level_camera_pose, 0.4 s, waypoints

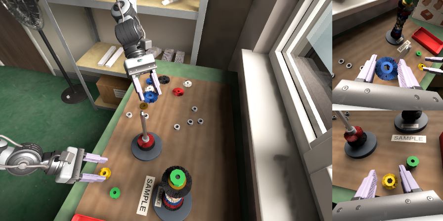R -206 556 198, 76 65 10, 13 0 -99, 53. L -45 380 384, 34 65 -68, -90 0 -45, 49. Base. Camera 615, 2 77 64, 100 -2 0
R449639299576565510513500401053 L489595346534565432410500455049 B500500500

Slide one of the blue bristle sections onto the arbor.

R448639299 L484587330537564433412501452040
